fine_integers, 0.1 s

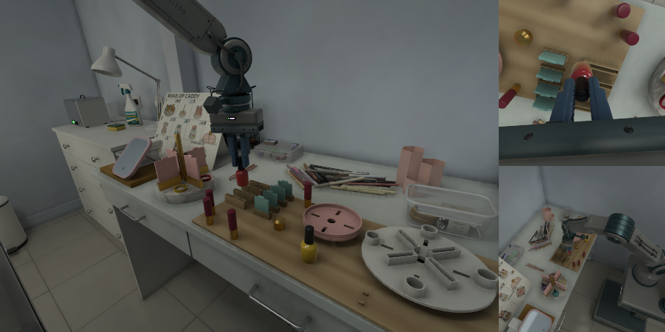R 579 -11 145, 0 -1 -100, -30 95 -1, 15. Base. Camera 177 -368 349, 72 59 -37, 61 -79 -7
57873,-1146,14543,4758,-31025,145,1540,0,0,0

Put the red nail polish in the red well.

60216,3689,14432,11245,-29342,18,25,-7,3,1
